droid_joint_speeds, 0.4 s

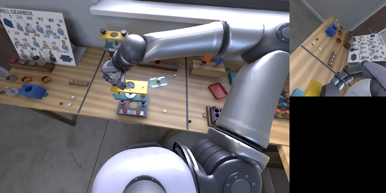R joints 119 33 76 121 95 46 -150, 390 88 233, 0 1 -100, 48 88 0, 26, tips 13 20 104, 20 59 105, 6 59 104, -8 34 53. Torso joints 811. Base. Head -6 63. Camera 114 -8 614, 45 -4 -89, -10 -99 0

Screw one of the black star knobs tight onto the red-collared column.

[0.39, -0.54, -0.12, 0.09, -0.44, 0.81, 2.37, 0.86, 0.000, 0.000, 0.000, -0.001, -0.007, 0.000, 0.000, -0.003, 0.001, 0.000, 0.000, -0.007, 0.001, 0.000, 0.000, 0.000, 0.00, 0.00]
